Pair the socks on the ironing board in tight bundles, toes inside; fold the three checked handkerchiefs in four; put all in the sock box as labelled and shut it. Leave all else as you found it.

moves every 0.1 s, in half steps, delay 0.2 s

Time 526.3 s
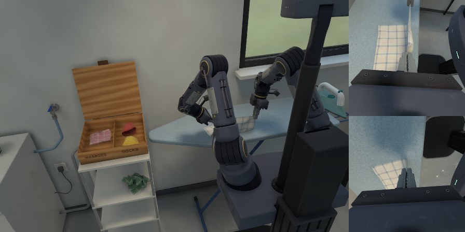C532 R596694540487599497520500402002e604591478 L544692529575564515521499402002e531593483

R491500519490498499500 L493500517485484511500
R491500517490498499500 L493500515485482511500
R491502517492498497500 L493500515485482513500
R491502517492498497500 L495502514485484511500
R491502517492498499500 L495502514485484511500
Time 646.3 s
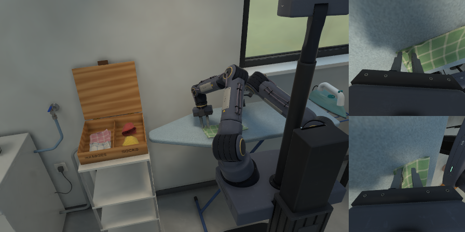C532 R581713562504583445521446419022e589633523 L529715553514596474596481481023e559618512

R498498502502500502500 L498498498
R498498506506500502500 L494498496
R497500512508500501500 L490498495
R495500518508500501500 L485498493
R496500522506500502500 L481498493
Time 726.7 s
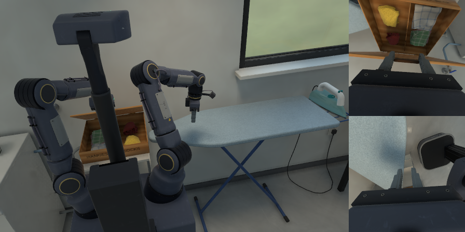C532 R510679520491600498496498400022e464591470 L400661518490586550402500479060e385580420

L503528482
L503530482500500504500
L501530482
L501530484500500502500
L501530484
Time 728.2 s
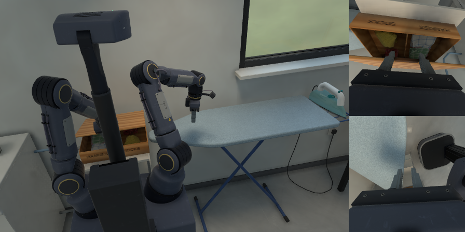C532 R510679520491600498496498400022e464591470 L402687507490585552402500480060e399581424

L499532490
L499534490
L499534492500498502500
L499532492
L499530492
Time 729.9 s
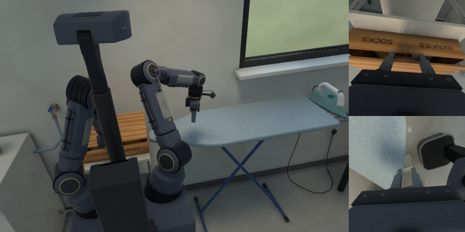C532 R510679520491600498496498400022e464591470 L402703504489585552402500480060e417587433

L500506494
L500506494
L500506494
L500504494
L500506494
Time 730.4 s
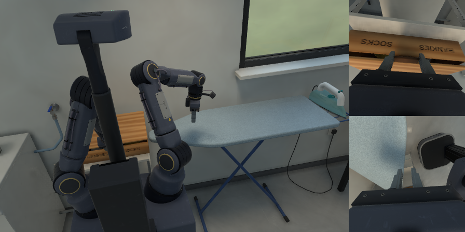C532 R510679520491600498496498400022e464591470 L402705504489585552402500480060e419588434

L500506494
L500506494
L500504496
L498506496
L498506496
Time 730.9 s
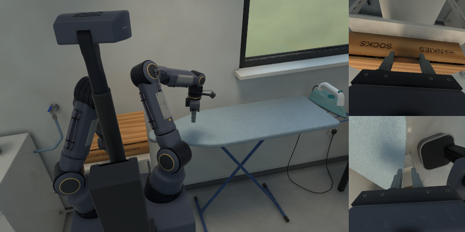C532 R510679520491600498496498400022e464591470 L402707504489585552402500479060e422590436

L498506496
L498504496
L500498498500500500500
L498498496
hold
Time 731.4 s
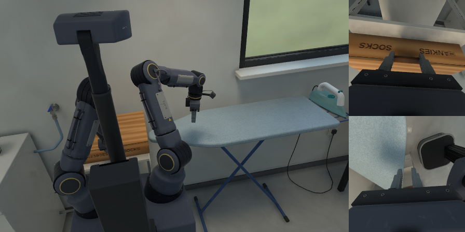C532 R510679520491600498496498400022e464591470 L402708504489585552402500480060e423591437

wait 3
R498498498500500500540 L498498496500498500530
R498498498500500500540
R500498496500500500540 L498498496500498502500
R500498496500500500540
R500498498500500500540 L502500498500500500500
R498498498500500500540
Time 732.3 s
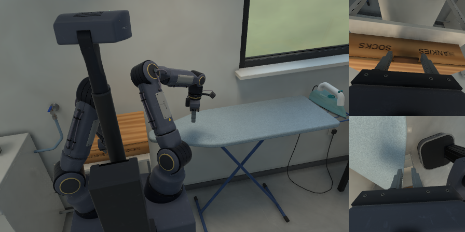C532 R510679520491600498496497400029e464591470 L402708503488585552402499479086e423591436

R498498498500500500540
hold
hold
hold
L498498498
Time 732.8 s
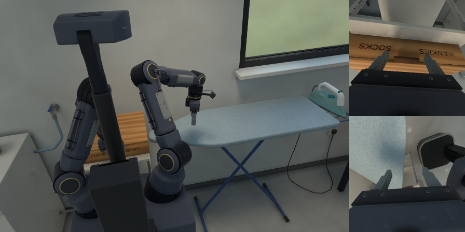C532 R510679520491600498496497400090e464591470 L402708503488585551402499479090e423591436

hold
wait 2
L500498498
L502492496498500500500
L502484494494500498500
L501472488494500498500
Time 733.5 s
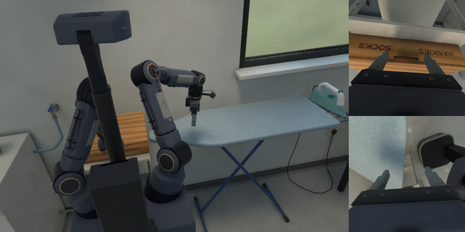C532 R510679520491600498496497400091e464591470 L402708504488585551402499479090e423591436

L499460486494498498500
L501452484492498499500
L503448486492500497500
L501448486490500497500
L497446488488500499500
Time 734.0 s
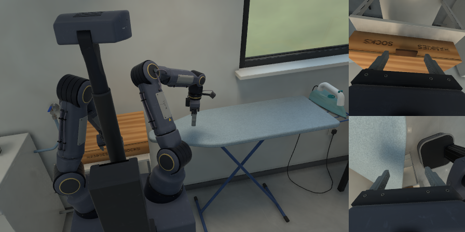C532 R510679520491600498496497400091e464591470 L403699501489588545402499478090e403582428

L489440487486500497500
L483438485486500497500
L479432484488500497500
L475428484488500497500
L469424484486498497500
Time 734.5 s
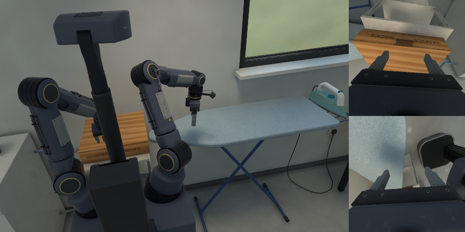C532 R510679520491600498496497400091e464591470 L400683497492593535402499479090e380580418

L465420483486498497500
L463416483486500497500
L461416483486500499500
L473440488
L490476495496500500500
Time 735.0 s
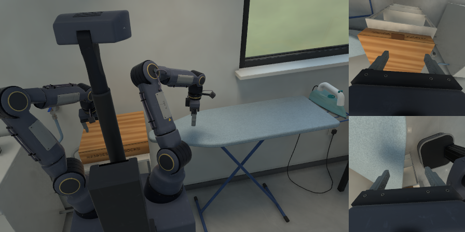C532 R510679520491600498496497400091e464591470 L391662493495597523402500479090e363584410

R502500498
hold
hold
L500498498
hold
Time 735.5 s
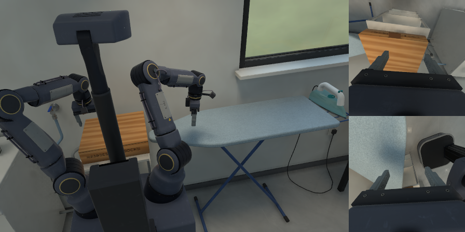C532 R510679520491600498496497400091e464591470 L389657492495598520402499479090e362584410

hold
hold
hold
hold
hold
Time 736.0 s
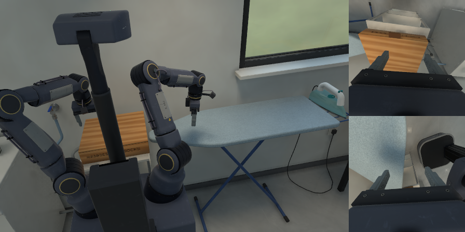C532 R510679520491600498496497400091e464591470 L389657492495598520402499479090e362584410

hold
hold
hold
hold
hold
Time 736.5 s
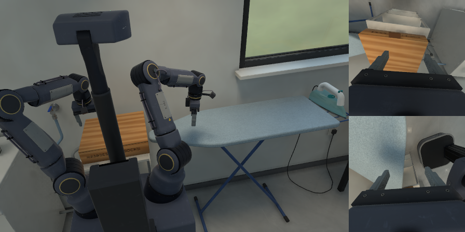C532 R510679520491600498496497400091e464591470 L389657492495598520402499479090e362584410

done
